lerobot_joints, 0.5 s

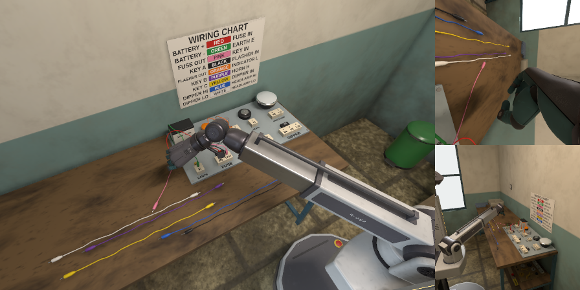R joints -40 103 203 31 -59 -96, 620 585 175, 61 29 -74, -44 90 -2, 4, tips 17 31 104, 18 64 105, 6 36 87, -9 31 78, -18 33 70. Torso joints 479. Base. Camera 93 609 841, 61 -23 -76, -39 -92 -3
{"j1.pos": -40.4, "j2.pos": 103.2, "j3.pos": 203.0, "j4.pos": 30.9, "j5.pos": -58.8, "j6.pos": -96.1, "grip.pos": 5, "thumb_x.pos": 17.3, "thumb_y.pos": 30.9, "thumb_z.pos": 104.1, "index_x.pos": 18.0, "index_y.pos": 64.4, "index_z.pos": 104.8, "middle_x.pos": 5.9, "middle_y.pos": 35.9, "middle_z.pos": 86.7, "ring_x.pos": -8.7, "ring_y.pos": 31.3, "ring_z.pos": 78.4, "little_x.pos": -18.3, "little_y.pos": 32.6, "little_z.pos": 70.0, "t1.pos": 479.1, "forward.pos": 0.0, "left.pos": 0.0, "turn_left.pos": 0.0}

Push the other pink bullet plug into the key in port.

{"j1.pos": -45.1, "j2.pos": 104.6, "j3.pos": 261.9, "j4.pos": 13.5, "j5.pos": -68.0, "j6.pos": -56.9, "grip.pos": 4, "thumb_x.pos": 17.3, "thumb_y.pos": 31.0, "thumb_z.pos": 104.1, "index_x.pos": 17.9, "index_y.pos": 64.5, "index_z.pos": 104.9, "middle_x.pos": 5.8, "middle_y.pos": 35.8, "middle_z.pos": 86.3, "ring_x.pos": -8.8, "ring_y.pos": 31.2, "ring_z.pos": 78.1, "little_x.pos": -17.4, "little_y.pos": 32.6, "little_z.pos": 69.6, "t1.pos": 479.1, "forward.pos": 0.0, "left.pos": 0.1, "turn_left.pos": 0.0}
